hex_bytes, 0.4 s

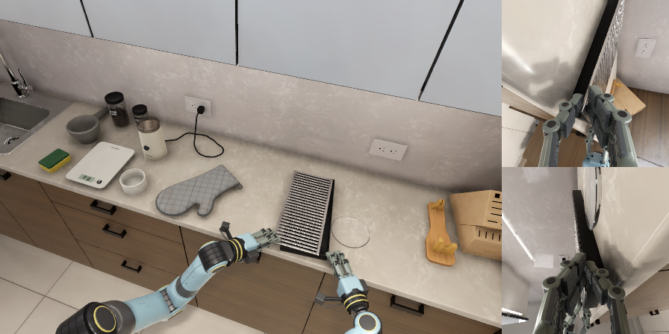R 270 903 522, -18 13 97, 2 99 -13, 0. L 91 898 576, 77 39 51, 33 -92 21, 7. Camera 933, 2 71 70, 100 -2 0

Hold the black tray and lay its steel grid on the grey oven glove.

7FE8008038007FF800FFF8038007FF801818805BEE
